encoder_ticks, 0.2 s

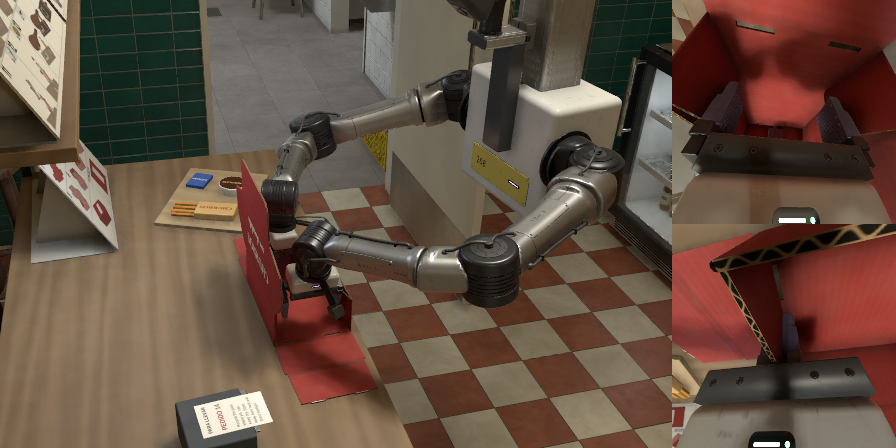R joints 72 25 -78 86 74 -92 66, 574 -106 26, 0 0 -100, 14 99 0, 3. L joints 84 27 -93 82 97 -71 -45, 590 80 52, -3 -28 -96, 99 -14 1, 94. Torso joints 317. Base. Camera 1130 1275 1022, -38 -77 -51, -90 44 2
2870,2337,1156,3023,2886,997,2800,3,3007,2354,985,2979,3151,1236,1536,94,317,0,0,2048

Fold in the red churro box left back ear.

2865,2337,1153,3022,2883,1001,2804,0,3004,2336,991,2937,3158,1228,1510,94,316,0,0,2048
